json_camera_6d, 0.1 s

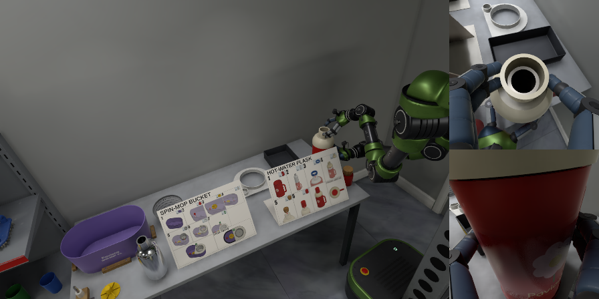R 596 17 1668, -87 -8 48, 43 -59 68, 108, tips 0 -62 146, 12 63 147, -12 63 147. L 572 -106 1581, -66 56 49, 8 -61 79, 55, tips 0 36 144, 12 -36 147, -12 -36 146. Base. Camera 1205, -14 -79 -60
{"right": {"position": [0.596, 0.017, 1.668], "rotation": [-0.230, -0.802, -0.552, 0.430, -0.592, 0.682], "gripper": 0.108, "thumb": [0.000, -0.062, 0.146], "index": [0.012, 0.063, 0.147], "middle": [-0.012, 0.063, 0.147]}, "left": {"position": [0.572, -0.106, 1.581], "rotation": [-0.745, -0.562, -0.358, 0.076, -0.605, 0.792], "gripper": 0.055, "thumb": [0.000, 0.036, 0.144], "index": [0.012, -0.036, 0.147], "middle": [-0.012, -0.036, 0.146]}, "base": [0.000, 0.000, 0.000]}

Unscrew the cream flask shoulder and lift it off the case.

{"right": {"position": [0.597, 0.016, 1.668], "rotation": [-0.232, -0.799, -0.555, 0.382, -0.599, 0.703], "gripper": 0.093, "thumb": [0.000, -0.021, 0.145], "index": [0.012, 0.032, 0.148], "middle": [-0.012, 0.031, 0.148]}, "left": {"position": [0.571, -0.104, 1.580], "rotation": [-0.711, -0.666, -0.228, 0.329, -0.600, 0.729], "gripper": 0.064, "thumb": [0.000, 0.042, 0.144], "index": [0.012, -0.041, 0.147], "middle": [-0.012, -0.042, 0.146]}, "base": [0.000, 0.000, 0.000]}
